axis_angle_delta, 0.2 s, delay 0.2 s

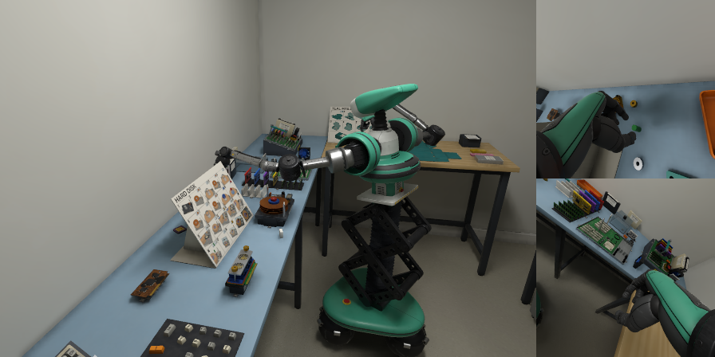R 335 -398 227, 0 0 -100, 87 50 0, 15, tips 15 26 124, 16 68 125, 6 44 75, -10 40 66, -21 39 60. L 608 624 77, 0 -1 -100, -34 -94 1, 14, tips 15 -26 125, 15 -67 125, 6 -43 74, -10 -40 66, -21 -39 60. Base. Camera -698 1517 762, 66 -66 -37, -71 -70 -2

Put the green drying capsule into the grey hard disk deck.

right position: -0.1 0.0 0.0; gripper: 1.4; thumb: 0.0 0.0 0.0; index: 0.0 0.0 0.0; middle: 0.0 0.0 0.0; ring: 0.0 0.0 0.0; little: 0.0 0.0 0.0
left position: -0.4 1.1 -1.2; rotation: 0.23 -0.02 0.97 4.2; gripper: 1.3; thumb: 0.0 0.0 -0.1; index: 0.0 0.0 0.0; middle: 0.0 0.0 0.0; little: 0.1 0.0 0.0
base: 0.0 0.0 0.0
